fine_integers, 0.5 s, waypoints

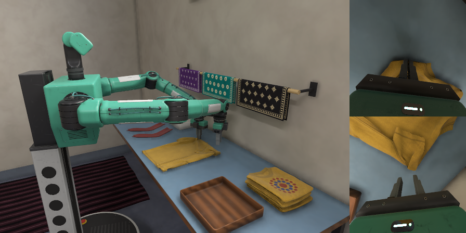R 762 -86 98, 0 2 -100, 59 81 1, 30. L 730 164 25, 0 0 -100, 57 -82 0, 3. Base. Camera 278 -1190 637, 20 93 -31, 98 -22 -3
76178,-8634,9829,-9665,-29864,-241,3044,72975,16404,2450,29975,9299,23,309,0,0,0

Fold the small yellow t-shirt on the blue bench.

76033,-8320,10155,-15071,-27519,-196,3044,72986,16419,2461,29967,9319,21,54,0,-1,2
